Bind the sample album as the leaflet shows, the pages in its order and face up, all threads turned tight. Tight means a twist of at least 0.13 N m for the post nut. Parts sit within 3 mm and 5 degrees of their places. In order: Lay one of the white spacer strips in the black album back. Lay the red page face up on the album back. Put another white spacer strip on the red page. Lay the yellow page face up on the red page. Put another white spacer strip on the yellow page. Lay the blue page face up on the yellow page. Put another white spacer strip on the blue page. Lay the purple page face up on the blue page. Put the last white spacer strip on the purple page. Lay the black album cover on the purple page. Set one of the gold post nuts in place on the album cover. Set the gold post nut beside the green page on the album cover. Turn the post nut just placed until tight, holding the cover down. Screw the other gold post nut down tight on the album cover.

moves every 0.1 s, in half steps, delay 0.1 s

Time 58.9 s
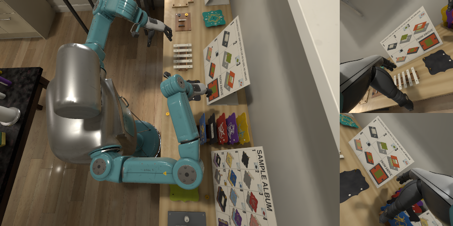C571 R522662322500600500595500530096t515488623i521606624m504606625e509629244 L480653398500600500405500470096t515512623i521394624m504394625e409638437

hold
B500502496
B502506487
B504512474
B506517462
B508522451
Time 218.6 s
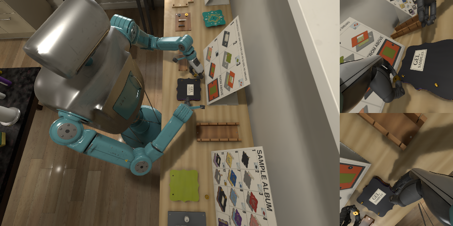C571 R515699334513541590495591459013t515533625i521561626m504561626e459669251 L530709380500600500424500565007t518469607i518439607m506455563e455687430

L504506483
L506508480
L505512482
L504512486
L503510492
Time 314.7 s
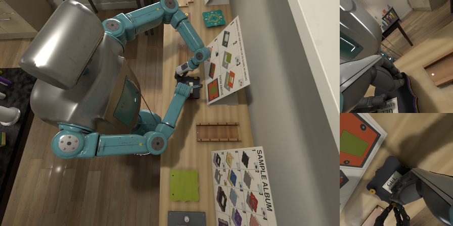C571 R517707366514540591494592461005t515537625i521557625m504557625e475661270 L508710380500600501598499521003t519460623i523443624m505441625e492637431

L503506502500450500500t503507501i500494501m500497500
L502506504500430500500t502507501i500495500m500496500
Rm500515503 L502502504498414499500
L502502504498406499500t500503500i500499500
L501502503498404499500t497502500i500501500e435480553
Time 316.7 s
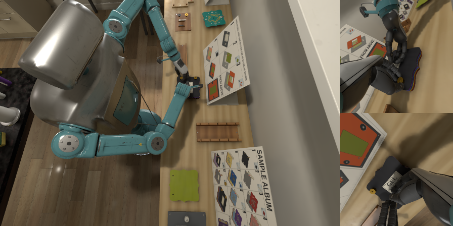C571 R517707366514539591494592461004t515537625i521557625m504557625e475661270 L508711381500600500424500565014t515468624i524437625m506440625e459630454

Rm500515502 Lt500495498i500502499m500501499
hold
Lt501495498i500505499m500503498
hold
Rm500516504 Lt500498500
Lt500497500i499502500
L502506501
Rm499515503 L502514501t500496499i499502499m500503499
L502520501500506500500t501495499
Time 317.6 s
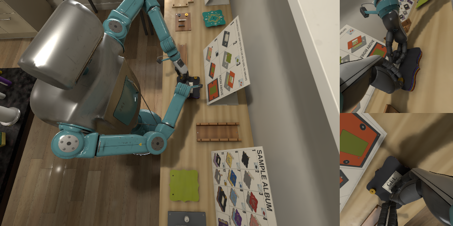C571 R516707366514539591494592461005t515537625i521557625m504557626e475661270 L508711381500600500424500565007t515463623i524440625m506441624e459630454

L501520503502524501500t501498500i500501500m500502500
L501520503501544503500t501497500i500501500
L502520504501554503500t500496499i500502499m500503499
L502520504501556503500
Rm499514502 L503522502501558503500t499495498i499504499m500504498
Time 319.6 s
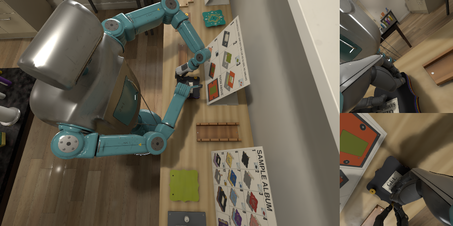C571 R516707366514539591494592461005t515537625i521557625m504557626e475661271 L508711380500600501599500514000t524459622i523443623m506450621e493636429

Lt494492497m500497502
Rm499514502 Lt494494498i500503500
Lt494495498i500502500m500496503
L500516496
L500506496500496500500t494496499
L502498494499490502500t494496499i499501499m501495503
Rm499515503 L502498494497484501500t494500500i500499500m501493503
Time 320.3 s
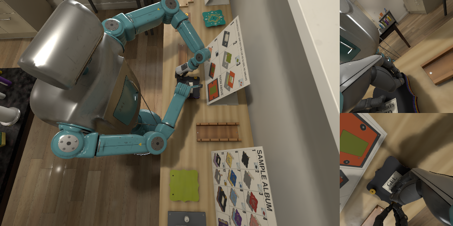C571 R517707366514540591494592461004t515537625i521557625m504556625e475661270 L508711381501600501599499515000t522459622i523443624m505450620e493636430

L500500496498484499500t494507501i500495501m501490503
L502502497500496500500t495511502i500494501m500489503
Rm499515503 L503504499499510502500i501493502m500491503
L502506501499516502500i500496501m500492502
L502504501500516500500m500497500
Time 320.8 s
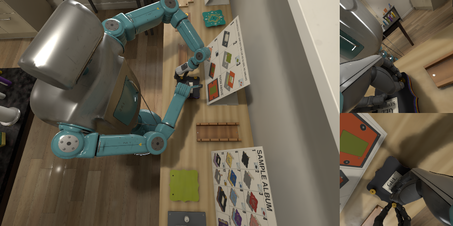C571 R517707366514539591494592461004t515537625i521557625m504557625e475661270 L508710380500600501598500520016t515468624i523437625m506438625e492636431

Lt500501500
Rm500515503 L504504500t500495500i500504500m500504500
Lt500494500i500506500
L502504501m500504500
L502502501t500499500i500502499
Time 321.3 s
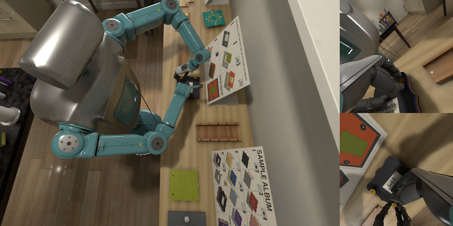C571 R517707366514539591494592461005t515537625i521557625m504557626e475661270 L508711380500600501599500513015t515467625i524437626m506437625e493637429

Rm500514502 Lt501491497i499505498m500503499
Lt501492497m500502499
Lm500502499
Lt501495499i499505499
hold
Lt500496499i500504499
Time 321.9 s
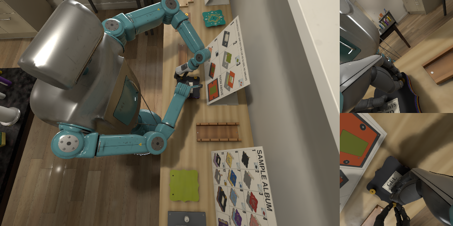C571 R516707366514539591494592461004t515537625i521557625m504557625e475661270 L508711380500600501599500513006t515462623i523440625m506440624e493636429

Rm499515503 L502508501t500496499i500504499m500502500
L502516501t500495498m500503499
L502522501500504500500t501494498i499504499
L502522501500518500500t501493498i499505499
L502522501499534502500i499505498m500504498
L502522501501552503500t500491497e522504469
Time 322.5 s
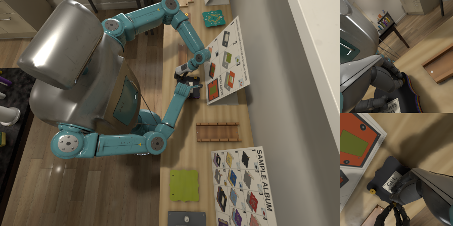C571 R516707366514539591494592461005t515537625i521557625m504557625e475661271 L508711380501600501600499508003t516460623i524442625m506441624e493637429

Rm499514502 L501522503502562501500t499492497e524500466
L501524503500566500500t498493498
L500524504499568502500m500503499
L501524506501568503500t496492497
Rm499515503 L501524506501566503500
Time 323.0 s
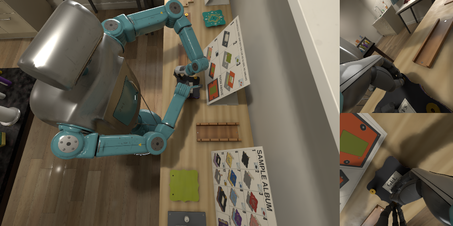C571 R516707365514539591494592461004t515537625i521557625m504556625e475662270 L508711379501600500590499457002t521460623i524442624m506443624e499636422

L503524507499556502500
L503524507499542502500
Rm499515503 L504524505500524500500
hold
hold
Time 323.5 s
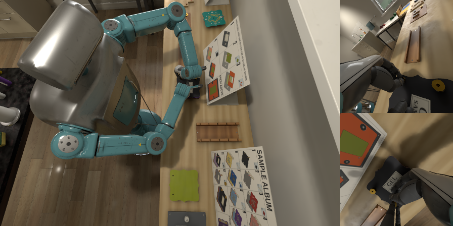C571 R516707365514539591494592461004t515537625i521557625m504557625e475662270 L507711379501600501564500423001t521460622i523442624m506444623e501636418

hold
hold
L506512506499496502500
L504504505499490502500t496492497
L504502505499484502500t496496499i499503500m500499500
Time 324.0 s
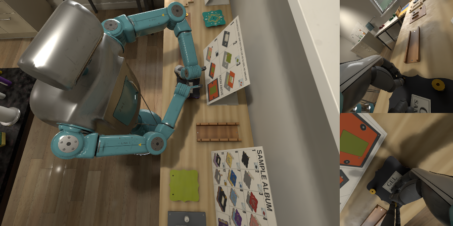C571 R516707365514539591494592461004t515537625i521557625m504557625e475662270 L507711379501600501565500424001t520460622i524442624m506444623e501636418

L504502505499480502500t497505501i500497500m500495501e497494505
L504504505500470500500t498511502i500493501m500492502
L503504502500460500500t499512502i501492501m501492502
L504504500498444499500t499511502
L503504502500430500500t500506501i500498500
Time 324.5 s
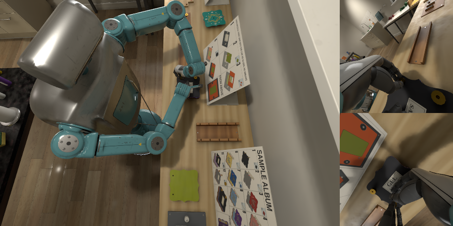C571 R517707366514539591494592461004t515537625i521557625m504557625e475661271 L507710380500600501581500441014t515467624i524437625m506437625e499635420

L503502502500424500500t500501500
L503502502500426500500e480498532
L504502500498438499500t500499500
L504502500498452499500t500499500
L502504501499472502500
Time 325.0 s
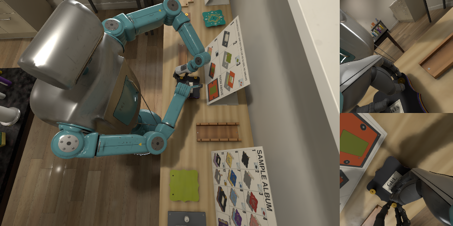C571 R517707366514539591494592461004t515537625i521557625m504557625e475661271 L508711380501600501600499501021t515472625i524435625m507435625e494636428

Lt500496500i500502500m500503500
Lt500494500i500504500m500506500
Rm500515503 Li500504500
Lt500499500i500505500m500504500
Rm500515502 Lt500496499i500501500m499501499
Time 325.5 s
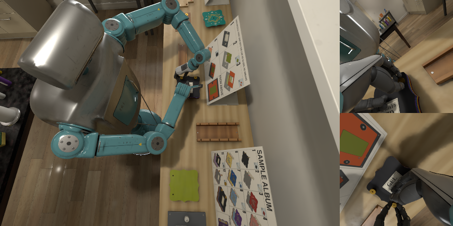C571 R517707366514539591494592461004t515537625i521557625m504557625e475661271 L508711380500600501599500513014t515468625i524438625m507440626e493636429

Lt501492497i500501499m499502498
hold
L502504501500500500500t501491498i499503499m500503499
Lt501494499
hold
Rm500516503
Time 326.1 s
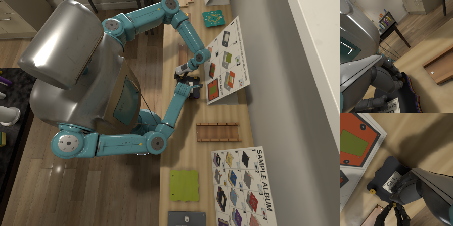C571 R516707366514539591494592461004t515537625i521557625m504556625e475661271 L508711380500600501599500513005t515461623i523441625m506442624e493636429

L503514502t500497499m500503499
Rm499516504 L502522501500502500500t500496499i500502500
L501522503500516500500t500495499m500504499
L501522503499534502500t500494498i500503499
L501522503501550503500t500493498i499504499m500505498
L501522503502560501500e524504466
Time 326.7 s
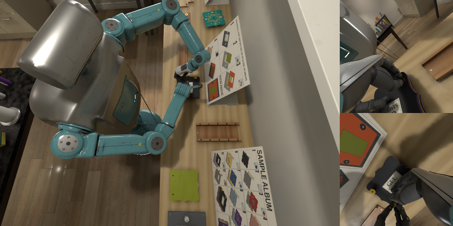C571 R516707366514539591494592461005t515537625i521557625m504558626e475661271 L508711380501600500600499501003t517460623i523441625m506442625e494637428

L501522503502566501500t499494498e523502465
L500522504501568503500t498495499i500504499m500503499e518506469
Rm499514502 L501524506501568503500i500503499e516506472
L501524506500566500500t496496498i500502499e512504477
L501524506499556502500t495497499m500501500e509504482
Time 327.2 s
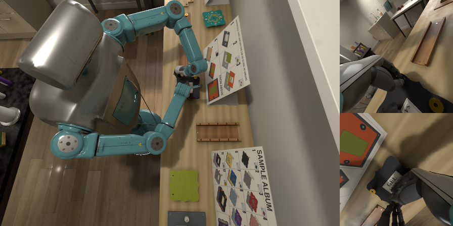C571 R516707366514539591494592461005t515537625i521557625m504557626e475661271 L507711379500600501585500447002t521460623i523442625m506444624e499636420

L503524507499544502500i500502500
R501528498 L504524505499526502500t495496499
Rm499515502 Lt495494498i500503499m500500499
Lt495495498
L504524505499502502500t495495499i500502500
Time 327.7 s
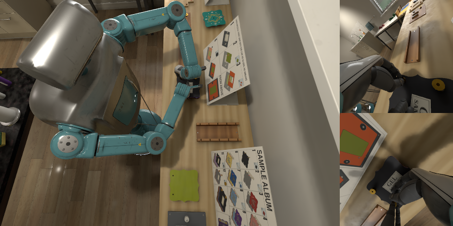C571 R516707366514539591494592461004t515537625i521557625m504557625e475661271 L507711379501600501564500423001t521460623i523442624m506446624e501635418

Lt496494499i500503500
L504518505499498502500t496491497i500505499m500502499
L504508505499492502500
L504502505499486502500t496494497i500503499m500501499
L504502505500484500500t496501499i500499500m500497500
R499526497 L502504504500476500500t497509501i500495501m501492502
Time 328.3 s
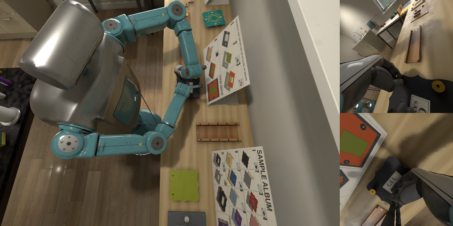C571 R517707366514539591494592461004t515537625i521557625m504556625e475661271 L507710380500600500568500426000t518459623i523442624m506445623e500635419

Rm500517504 L503504502500464500500t498511502i500494501m501490502
L503504502500450500500t499512502i501493501
L503504502500436500500t499509502i501497501
L506502502499428502500t500503500
L506502502499424502500t500499500e481498530
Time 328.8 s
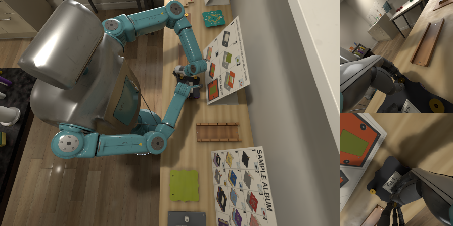C571 R517707366514539591494592461005t515537625i521557625m504557626e475661271 L507711380501600501590500457021t515471624i524435625m507436625e498636422

Rm500515502 L503502502500430500500
L503502502500444500500
L502504501498462499500
hold
L502504501t500495500i500507499m500505500
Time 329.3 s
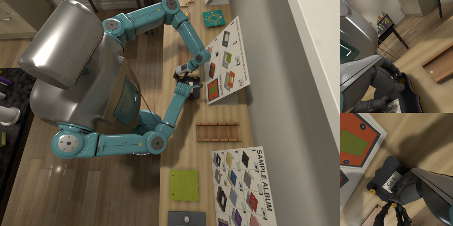C571 R516707366514539591494592461004t515537625i521557625m504557625e475661271 L508711380500600501599500511020t515471624i524435626m507435625e493636429

hold
Lt500495500m500505500
Lt501495498i499502499m500501499
Rm499516503 Lt501493498i499502499m500501499
Lt501492498i499504499m500502499
hold
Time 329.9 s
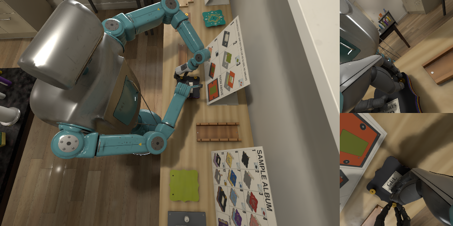C571 R517707366514539591494592461004t515537625i521557625m504557625e475661271 L508711380501600500599499512011t515466624i524440625m507440624e493636430

hold
hold
hold
L502510501t501496499m500501500
L503518502t501496499i499503499m500502499
L502522501502508501500t501496499
